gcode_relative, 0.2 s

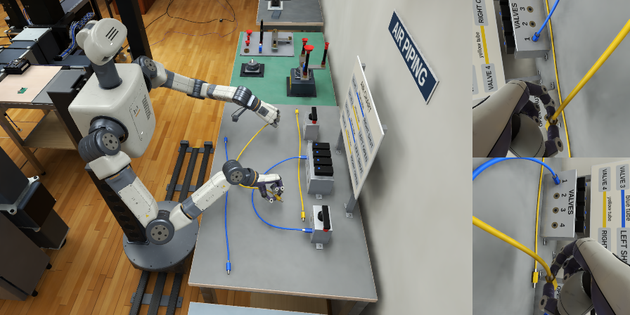R 658 -188 930, 53 -42 -73, 66 75 5, 3, tips 18 32 107, 20 57 108, 6 45 63, -10 43 56, -22 42 51. L 642 261 930, 47 54 -70, -70 71 8, 2, tips 18 -33 106, 24 -56 108, 6 -45 62, -10 -43 56, -22 -42 51. Base. Camera 599 -877 1895, -9 68 -73, 99 10 -4

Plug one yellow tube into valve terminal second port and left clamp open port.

T1 G91 G1 X9.7 Y46.1 Z0.6 A0.6 B-0.8 C5.1 S0.0
T2 G91 G1 X12.7 Y7.3 Z0.5 A0.0 B0.1 C-6.1 S0.0
